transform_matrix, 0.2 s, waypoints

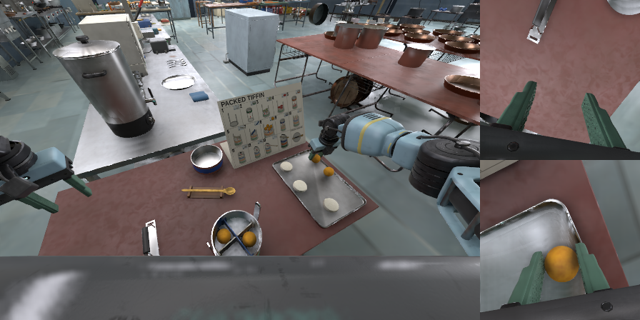R 642 -355 33, 18 -3 -98, 24 -97 7, 38. L 310 399 246, 0 0 -100, -63 77 0, 56. Base. Head 0 49. Camera 131 0 588, 66 0 -75, 0 -100 0
right matrix: 0.955 0.237 0.177 0.642 0.246 -0.969 -0.026 -0.355 0.166 0.068 -0.984 0.033; gripper: 0.038
left matrix: -0.775 -0.632 -0.001 0.310 -0.632 0.775 -0.001 0.399 0.001 0.000 -1.000 0.246; gripper: 0.056
base: 0.000 0.000 0.000
head: 0.000 0.849

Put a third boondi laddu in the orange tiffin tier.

right matrix: 0.956 0.233 0.178 0.640 0.241 -0.970 -0.027 -0.353 0.166 0.069 -0.984 0.052; gripper: 0.035
left matrix: -0.775 -0.631 -0.001 0.310 -0.631 0.775 0.000 0.399 0.001 0.001 -1.000 0.246
head: 0.000 0.848
